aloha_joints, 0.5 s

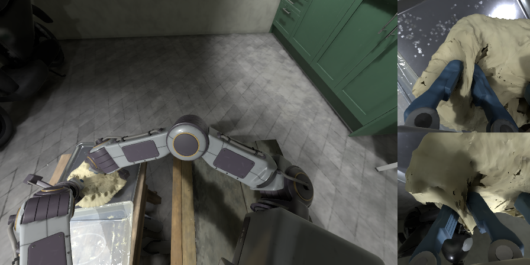R joints 115 -2 41 58 33 -17 149, 604 -54 130, 56 16 -81, -30 95 -2, 6. L joints 104 -8 55 34 47 -16 133, 625 39 128, 58 -14 -80, -24 -97 -1, 3. Torso joints 110. Base. Camera 191 -63 642, 25 -48 -84, -89 -46 0
[1.807, -0.140, 0.954, 0.601, 0.812, -0.276, 2.325, 0.04, 2.002, -0.037, 0.715, 1.017, 0.573, -0.290, 2.600, 0.08, 0.110, 0.000, 0.000, 0.000]

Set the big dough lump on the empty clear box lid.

[1.980, 0.384, 1.110, 1.371, 0.939, 0.063, 2.463, 0.00, 2.032, -0.195, 0.836, 1.060, 0.621, -0.214, 2.645, 0.00, 0.111, 0.000, 0.000, 0.000]
